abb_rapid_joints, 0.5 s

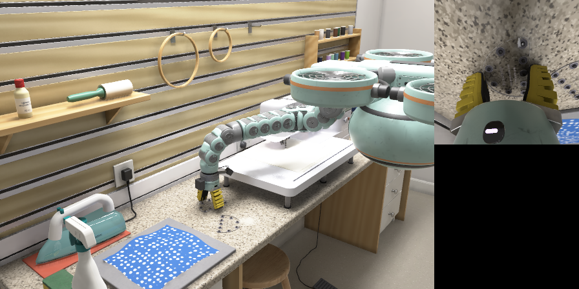R joints -12 29 -27 -1 -2 -28 -16, 528 368 18, 0 0 -100, -99 13 0, 64. Torso joints 477. Camera -384 1354 724, 62 -71 -34, -75 -66 -2
MoveAbsJ [-11.7,29.1,-27.3,-0.7,-2.4,-28.4,-15.9], vmax, fine, tool0;
g_MoveTo 64.0;
Set_torso [477.1];

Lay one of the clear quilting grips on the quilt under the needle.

MoveAbsJ [-11.4,29.1,-27.5,-0.7,-2.4,-28.4,-15.8], vmax, fine, tool0;
g_MoveTo 59.7;
Set_torso [513.0];
